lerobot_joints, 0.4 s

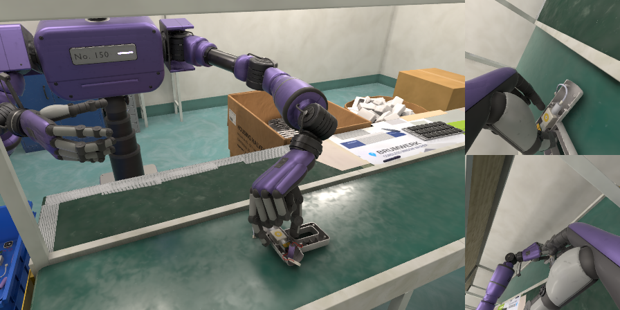R joints 28 28 -18 134 55 -49 93, 660 -47 290, 1 100 3, 99 0 -16, 168, tips 26 -19 216, 37 182 218, 7 183 219, -22 184 213, -49 181 180. L joints 91 30 -82 42 -59 62 82, 1075 358 28, 42 -3 -91, 1 100 -2, 41, tips 27 -36 218, 26 -128 220, 11 -78 112, -17 -74 99, -39 -72 90. Torso joints 301. Camera 1620 -10 651, -81 33 -49, 38 92 -1
{"right_j1.pos": 27.9, "right_j2.pos": 28.4, "right_j3.pos": -18.2, "right_j4.pos": 133.8, "right_j5.pos": 54.9, "right_j6.pos": -48.8, "right_j7.pos": 93.3, "right_grip.pos": 100, "right_thumb_x.pos": 26.2, "right_thumb_y.pos": -18.5, "right_thumb_z.pos": 216.2, "right_index_x.pos": 36.9, "right_index_y.pos": 182.3, "right_index_z.pos": 218.3, "right_middle_x.pos": 7.0, "right_middle_y.pos": 183.1, "right_middle_z.pos": 219.3, "right_ring_x.pos": -21.9, "right_ring_y.pos": 183.8, "right_ring_z.pos": 212.8, "right_little_x.pos": -49.1, "right_little_y.pos": 180.7, "right_little_z.pos": 180.0, "left_j1.pos": 91.0, "left_j2.pos": 30.3, "left_j3.pos": -82.1, "left_j4.pos": 42.4, "left_j5.pos": -59.2, "left_j6.pos": 61.7, "left_j7.pos": 82.0, "left_grip.pos": 24, "left_thumb_x.pos": 26.5, "left_thumb_y.pos": -36.2, "left_thumb_z.pos": 217.8, "left_index_x.pos": 26.5, "left_index_y.pos": -128.4, "left_index_z.pos": 219.5, "left_middle_x.pos": 11.1, "left_middle_y.pos": -78.0, "left_middle_z.pos": 111.5, "left_ring_x.pos": -17.2, "left_ring_y.pos": -74.2, "left_ring_z.pos": 99.3, "left_little_x.pos": -38.6, "left_little_y.pos": -72.1, "left_little_z.pos": 90.1, "t1.pos": 301.0}

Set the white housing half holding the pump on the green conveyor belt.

{"right_j1.pos": 28.0, "right_j2.pos": 28.4, "right_j3.pos": -18.2, "right_j4.pos": 133.9, "right_j5.pos": 54.8, "right_j6.pos": -48.9, "right_j7.pos": 93.4, "right_grip.pos": 100, "right_thumb_x.pos": 26.1, "right_thumb_y.pos": -18.5, "right_thumb_z.pos": 216.2, "right_index_x.pos": 36.9, "right_index_y.pos": 182.3, "right_index_z.pos": 218.3, "right_middle_x.pos": 6.9, "right_middle_y.pos": 183.1, "right_middle_z.pos": 219.3, "right_ring_x.pos": -21.9, "right_ring_y.pos": 183.8, "right_ring_z.pos": 212.8, "right_little_x.pos": -49.1, "right_little_y.pos": 180.7, "right_little_z.pos": 180.0, "left_j1.pos": 94.0, "left_j2.pos": 36.2, "left_j3.pos": -82.9, "left_j4.pos": 53.6, "left_j5.pos": -60.5, "left_j6.pos": 61.4, "left_j7.pos": 89.1, "left_grip.pos": 30, "left_thumb_x.pos": 26.6, "left_thumb_y.pos": -28.6, "left_thumb_z.pos": 217.7, "left_index_x.pos": 26.5, "left_index_y.pos": -135.3, "left_index_z.pos": 219.5, "left_middle_x.pos": 11.1, "left_middle_y.pos": -76.3, "left_middle_z.pos": 128.5, "left_ring_x.pos": -18.1, "left_ring_y.pos": -72.4, "left_ring_z.pos": 111.5, "left_little_x.pos": -38.1, "left_little_y.pos": -70.2, "left_little_z.pos": 100.2, "t1.pos": 301.1}
